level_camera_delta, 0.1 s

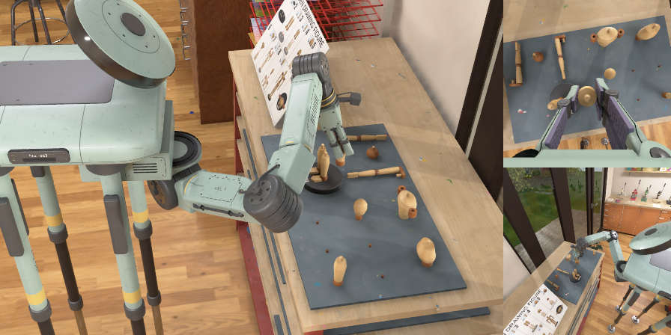R 233 1099 1335, 38 93 -1, -1 0 -100, 26. Base. Camera 1293, 0 66 75, 100 -1 0

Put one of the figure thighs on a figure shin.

R481487549501500500489 B500500500
